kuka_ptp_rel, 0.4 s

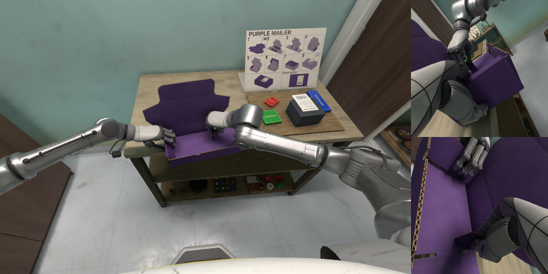R joints 35 42 -58 109 30 -44 4, 630 -88 863, 35 0 -94, 42 89 15, 0, tips 18 44 132, 18 57 135, 7 49 68, -11 47 60. L joints 37 53 -56 106 99 -36 -47, 564 122 851, 6 -33 -94, -17 93 -34, 22, tips 18 -45 132, 25 -82 135, 7 -83 135, -11 -83 131. Torso joints 785. Base. Head -5 52. Camera 129 -6 1476, 60 -6 -79, -9 -100 0

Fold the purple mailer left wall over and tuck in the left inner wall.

R: SET_thumb({thumb_x 0.0, thumb_y 0.1, thumb_z -1.0})
L: PTP_REL {A1 0.61, A2 -0.95, A3 0.79, A4 -2.41, A5 2.79, A6 -2.59, A7 -3.42}
L: GRIP(6.9)
